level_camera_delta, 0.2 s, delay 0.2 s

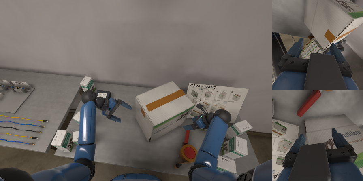R 358 794 351, -39 89 22, -75 -17 -64, 94. L -69 672 358, 74 67 -5, 61 -64 46, 94. Base. Head 0 52. Camera 975, 0 78 62, 100 0 0

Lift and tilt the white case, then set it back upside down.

R523481541516462514500 L502533553464461502500
